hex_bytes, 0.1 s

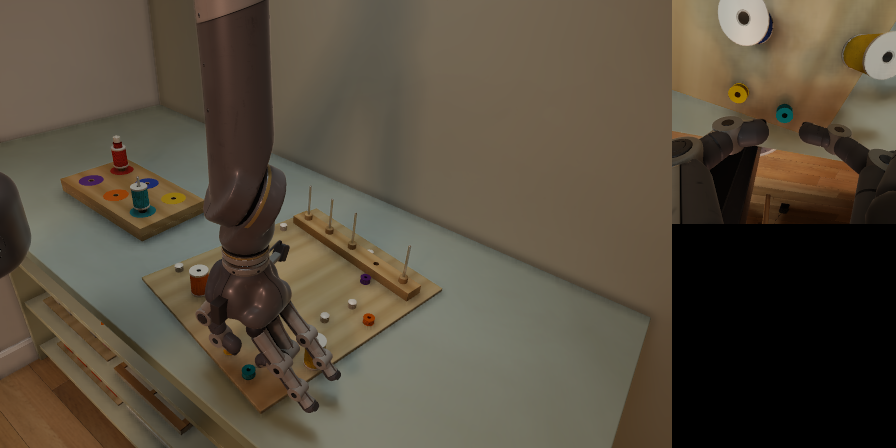R -84 559 497, 0 100 0, 88 0 -47, 29, tips 0 -27 158, 30 125 157, 0 25 160, -30 123 159. Base. Camera 606, 5 53 84, 100 -8 0

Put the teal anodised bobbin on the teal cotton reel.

800805848800800800CF3800800800800800800800800800800800800800800800
